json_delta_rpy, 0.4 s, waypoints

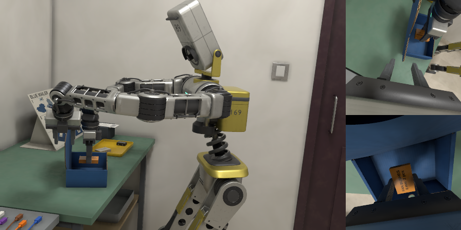R 492 -7 884, 0 0 -100, -1 -100 0, 48. L 574 161 1001, 0 -50 -87, -100 2 -1, 44. Base. Camera 457 1539 1376, -18 -96 -19, -98 17 7

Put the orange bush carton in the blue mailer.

{"right": {"position": {"x": -1.6, "y": 1.1, "z": -57.0}, "rotation": {"roll": 0.1, "pitch": -0.1, "yaw": 0.5}, "grip": 0.35}, "left": {"position": {"x": 0.2, "y": 0.0, "z": -0.2}}}
